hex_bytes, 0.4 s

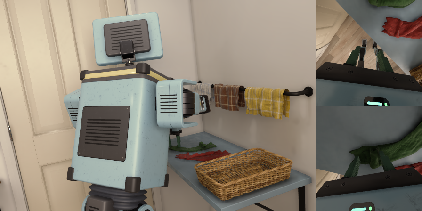R 36 526 1521, 4 100 -4, 84 -6 -55, 54. L -40 410 1372, 1 100 1, 79 0 -61, 49. Base. Camera 1352, -2 17 98, 99 13 0

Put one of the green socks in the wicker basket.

80380283E8008008008128008008008008008008DE800800800
